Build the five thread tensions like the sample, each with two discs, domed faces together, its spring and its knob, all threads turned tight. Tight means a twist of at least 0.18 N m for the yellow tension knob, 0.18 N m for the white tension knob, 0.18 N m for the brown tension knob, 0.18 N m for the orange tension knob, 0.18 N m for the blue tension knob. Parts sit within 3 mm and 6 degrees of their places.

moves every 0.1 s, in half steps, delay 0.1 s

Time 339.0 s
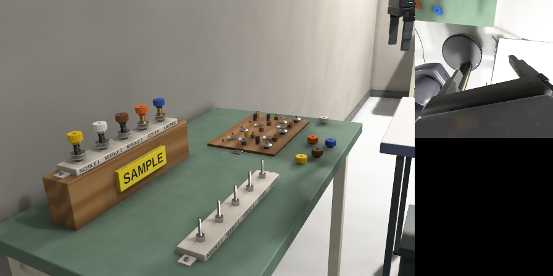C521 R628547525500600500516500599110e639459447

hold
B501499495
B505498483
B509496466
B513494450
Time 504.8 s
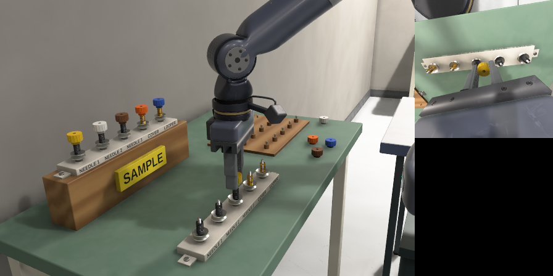C521 R507589412500600501469501405025e575478429

R440498421499450501500
R447504428500452500500
R462510447500464500500
R478512468499476501500
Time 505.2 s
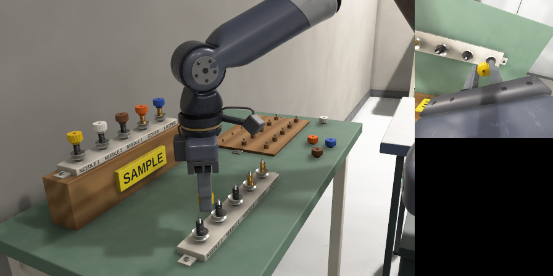C521 R495589396500600501504501400025e567489420

R490508488499488501500
hold
hold
hold
hold
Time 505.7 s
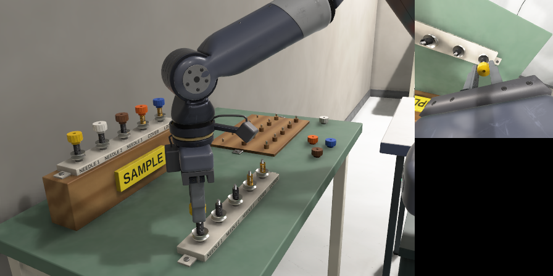C521 R493591393500600500512500401025e564493417

hold
R504498501
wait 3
R501500501
R503504503
R503510503
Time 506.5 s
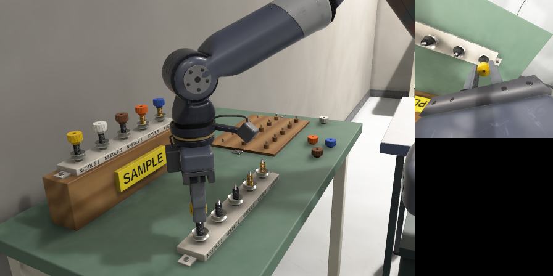C521 R493591393500600500512500401025e564493418

R501514501
hold
R501502501
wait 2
R501502501500546500500
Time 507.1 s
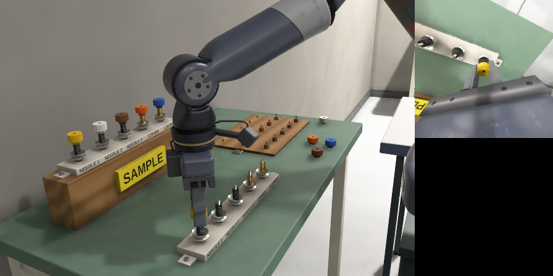C521 R493593393500600500512500401025e563494417

R501502501500592500500
R501502501499612501500
R501502501499614501500
R501502501500614500500
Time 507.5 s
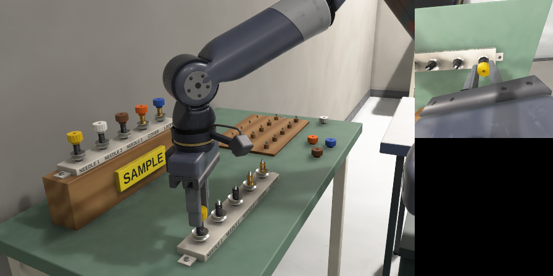C521 R493593393500600500460500408025e563494417

R501502501500614500500
R503502503499614501500
R503502503499614501500
R503500503500614500500
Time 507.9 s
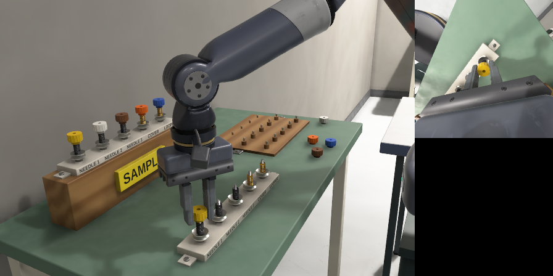C521 R493593393500600500405500468025e563494417

R503500503500614500500
R503500503500616500500
R503500503500614500500
R503500503499612501500
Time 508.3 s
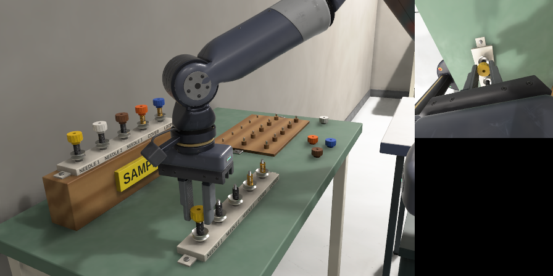C521 R493593393500600501413500550025e563494417

R503500503499612501500
R503500503500612500500
R503500503500614500500
R503500503499614501500
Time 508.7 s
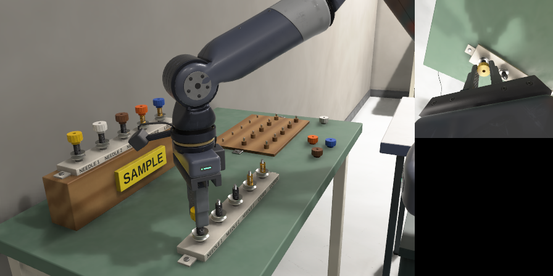C521 R493593393500600500479500598025e563494417

R503500503499614501500
R501500501497614500500
R501500501497612500500
R501500501499612501500
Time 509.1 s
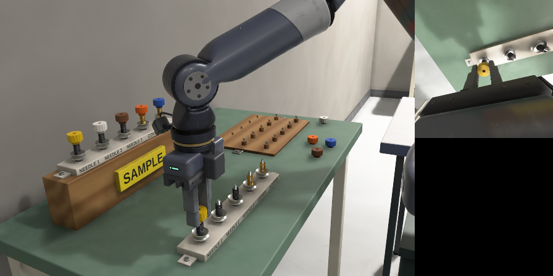C521 R493594393500600500559500581025e563494417

R501500501500612500500
R501500501500614500500
R501500501499614501500
R501500501499612501500
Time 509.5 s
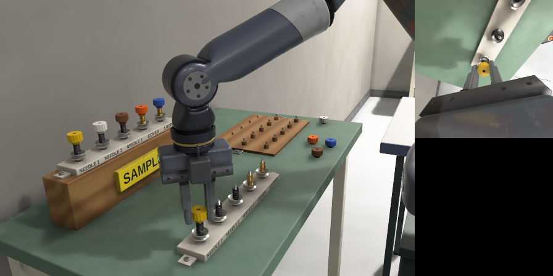C521 R493594393500600500599500510025e563494417

R501500501500612500500
R501500501500612500500
R501500501499606501500
R501500501499568501500
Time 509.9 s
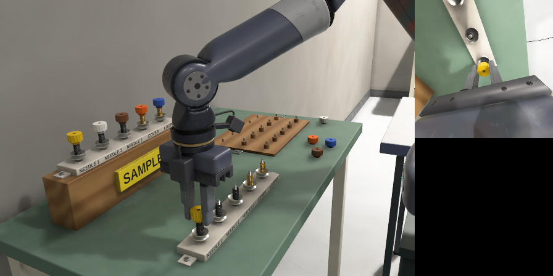C521 R493594393500600500575500434025e563494417

R501500501500524500500
hold
hold
R501500501500500500510
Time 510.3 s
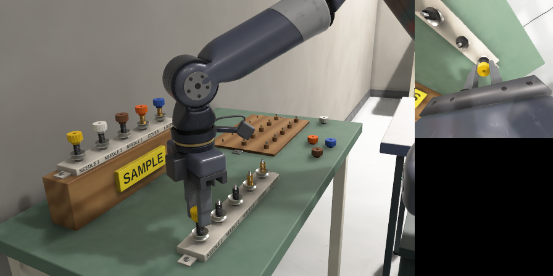C521 R493594393500600500551500414025e563494417

R501500501500500500508
hold
hold
R503496500500492500500
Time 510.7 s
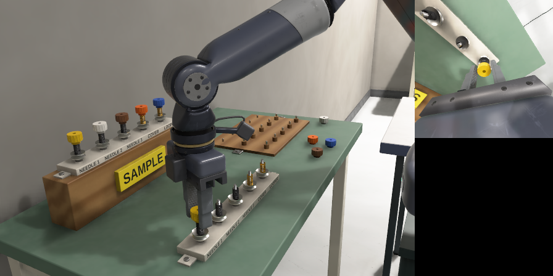C521 R493594393500600500551500414033e563494417

R503496500500452500500
R501498501500412500500
R501498501500392500500
R501498501500388500500
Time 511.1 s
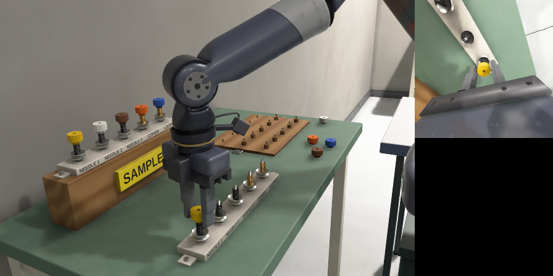C521 R493594393500600500577500436033e563494417

R503498500499388501500
R503498500499388501500
R503498503500388500500
R501498501500386500500
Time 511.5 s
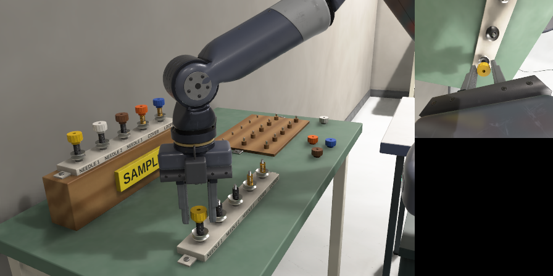C521 R493594393500600499599500514033e563494418

R501498501500386500500
R501498501501388501500
R501498501501388501500
R503498500500388500500
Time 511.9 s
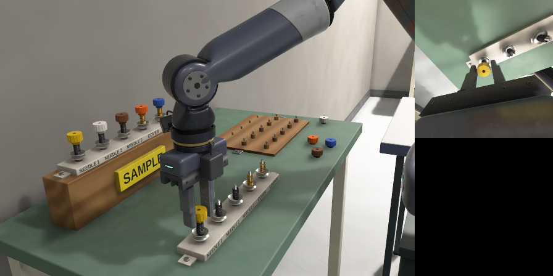C521 R493594393500600500556500583033e563494418

R503498500500388500500
R501498501500388500500
R501498501500388500500
R501498501501388501500
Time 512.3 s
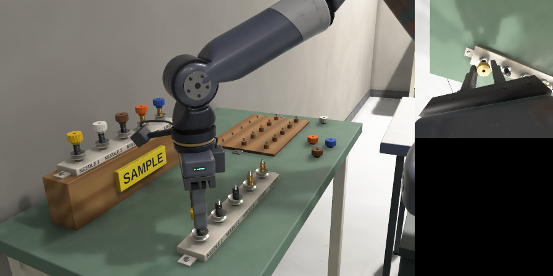C521 R493593393500600500475500597033e563494418

R503498500501388501500
R503498500501386499500
R501498501501386499500
R501498501500388500500
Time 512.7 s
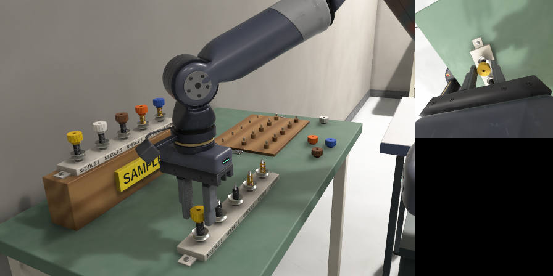C521 R493593393500600500411500546033e563494417

R501498501499388501500
R501498501500390500500
R504498501501388501500
R503498500501394501500
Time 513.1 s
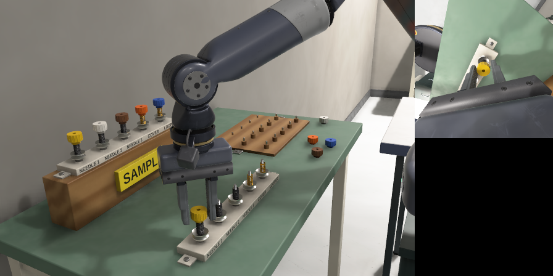C521 R493593393500600500406500466033e563494417

R501498501500434500500
hold
R501498501500496500500
R503498500500500500486
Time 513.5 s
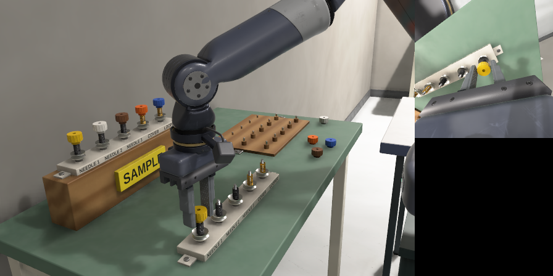C521 R493593393500600500434500425033e563494417

hold
hold
hold
hold
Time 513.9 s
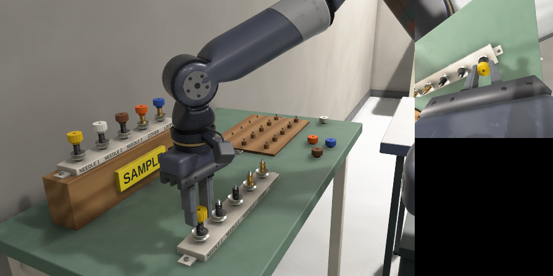C521 R493593393500600500434500425025e563494417

R501498501500500500493
R501498501500500500504
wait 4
R501498501499546501500
R501498501499592501500
R501498501500610500500
R501498501500614500500
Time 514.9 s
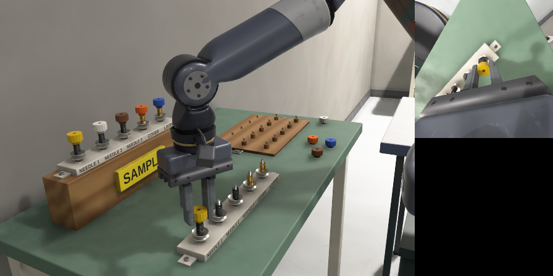C521 R493593393500600500409500459025e563494417

R501498501500614500500
R501498501500612500500
R501498501499612501500
R501498501499612501500
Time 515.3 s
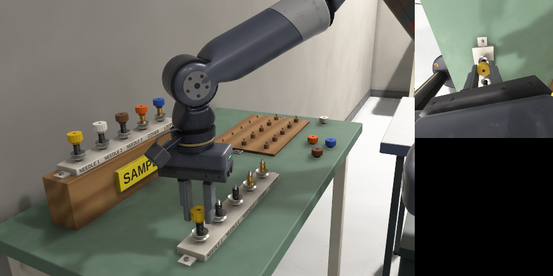C521 R493593393500600500409500540025e563494417

R501498501500614500500
R501498501500612500500
R501498501500612500500
R501498501500614500500
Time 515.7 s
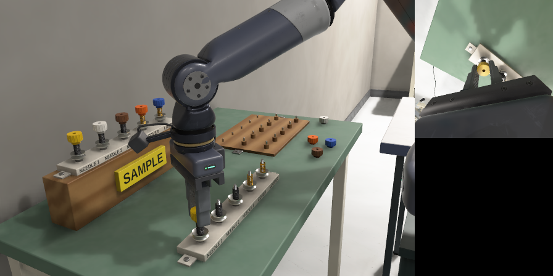C521 R493593393501600500469500595025e563494417

R501498501499614501500
R501498501499612501500
R501498501500612500500
R501498501500612500500
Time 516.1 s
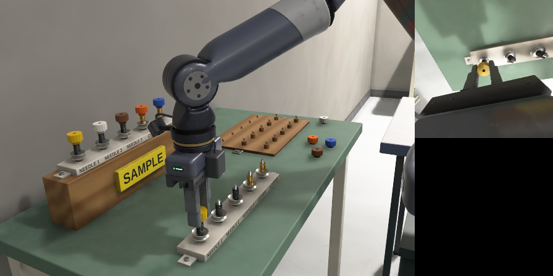C521 R493594393500600500550500586025e563494417

R501498501499612501500
R501498501499612501500
R501498501500614500500
R501498501500614500500
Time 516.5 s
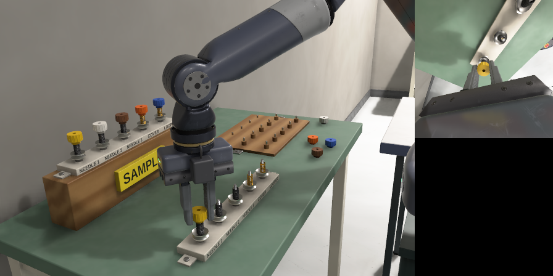C521 R493594393500600500598500521025e563494417

R501498501499614501500
R501498501499612501500
R503498503500612500500
R503498503500604500500
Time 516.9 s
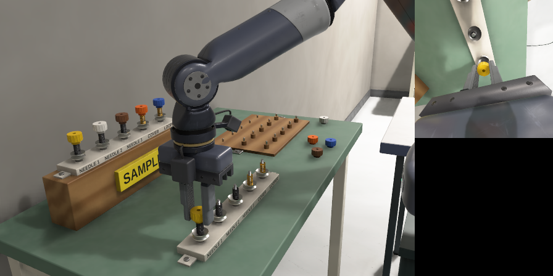C521 R493594393500600500581500441025e563494417

R503498503500566500500
R503498503500524500500
hold
hold
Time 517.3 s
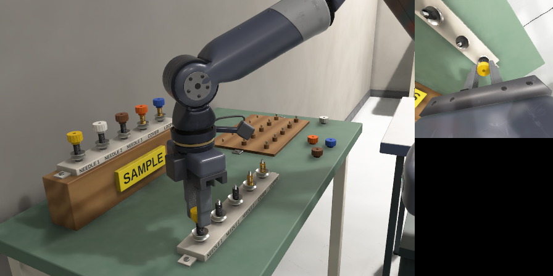C521 R493594393500600500552500414025e563494417

R503498503500500500510
R503498503500500500508
hold
hold
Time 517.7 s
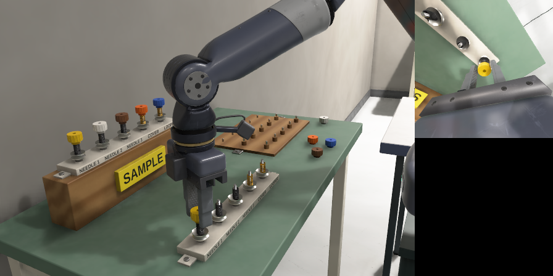C521 R493594393500600500551500414033e563494418

R501498499500492500500
R501498499500452500500
R503498500500412500500
R503500503500392500500
R501498501500388500500
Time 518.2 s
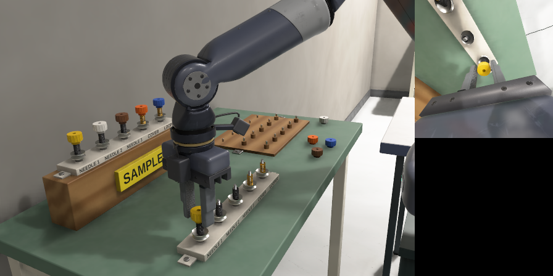C521 R493594393500600500577500436033e563494417

R501498501500386500500
R503498500500386500500
R503498500500388500500
R501498501500388500500
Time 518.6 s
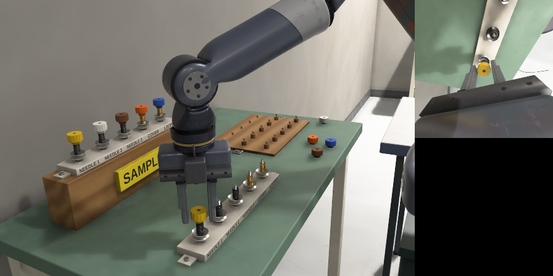C521 R493594393500600500599500514033e563494417

R501498501500388500500
R501498501500388500500
R503498500500388500500
R503500500500386500500
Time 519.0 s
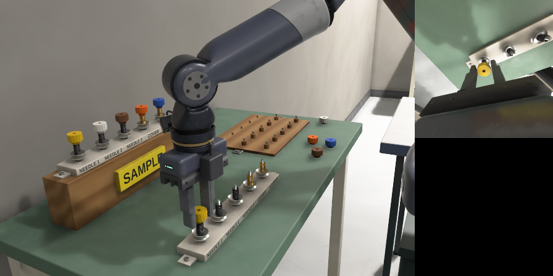C521 R493593393500600500556500583033e563494417

R501498501500386500500
R501498501500388500500
R503498503500388500500
R503498500500388500500
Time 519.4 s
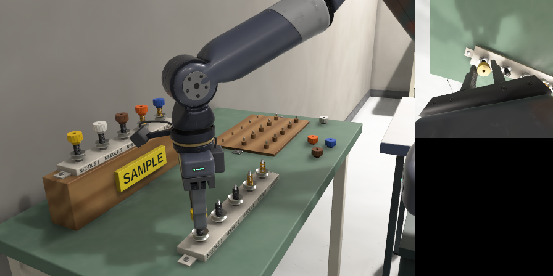C521 R493594393501600500476500597033e563494417

R501498501501388501500
R501498501501386501500
R503498500500388500500
R503498500500388500500
